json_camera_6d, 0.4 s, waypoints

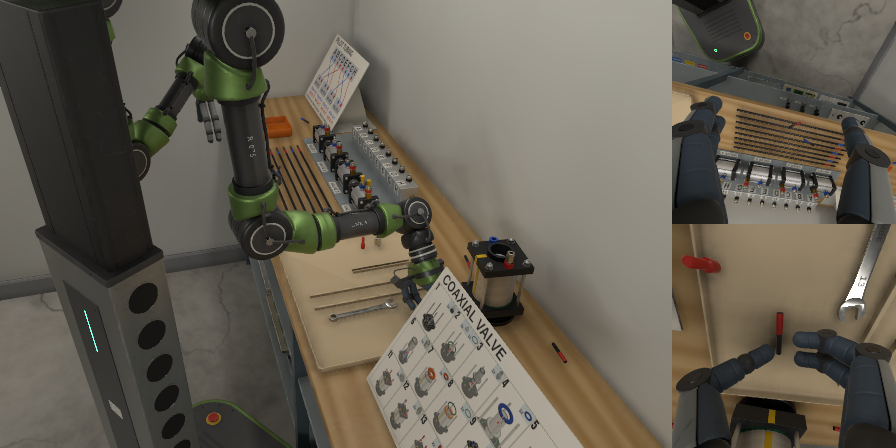R 195 202 1308, -1 83 55, -52 -48 71, 18, tips 0 -18 130, 12 17 131, -12 17 131. L -365 -275 1606, -1 83 55, -44 -50 75, 126, tips 0 75 145, 12 -74 147, -12 -74 147. Base. Camera 1780, 1 -83 -55
{"right": {"position": [0.195, 0.202, 1.308], "rotation": [-0.857, 0.277, -0.435, -0.515, -0.477, 0.712], "gripper": 0.018, "thumb": [0.000, -0.018, 0.130], "index": [0.012, 0.017, 0.131], "middle": [-0.012, 0.017, 0.131]}, "left": {"position": [-0.365, -0.275, 1.606], "rotation": [-0.899, 0.237, -0.368, -0.438, -0.498, 0.749], "gripper": 0.126, "thumb": [0.000, 0.075, 0.145], "index": [0.012, -0.074, 0.147], "middle": [-0.012, -0.074, 0.147]}, "base": [0.000, 0.000, 0.000]}

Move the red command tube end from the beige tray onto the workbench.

{"right": {"position": [0.197, 0.227, 1.317], "rotation": [-0.927, 0.197, -0.318, -0.375, -0.508, 0.776], "gripper": 0.018, "thumb": [0.000, -0.018, 0.130], "index": [0.012, 0.017, 0.131], "middle": [-0.012, 0.017, 0.131]}, "left": {"position": [-0.365, -0.275, 1.606], "rotation": [-0.899, 0.237, -0.368, -0.438, -0.498, 0.748], "gripper": 0.126, "thumb": [0.000, 0.075, 0.145], "index": [0.012, -0.074, 0.147], "middle": [-0.012, -0.074, 0.147]}, "base": [0.000, 0.000, 0.000]}
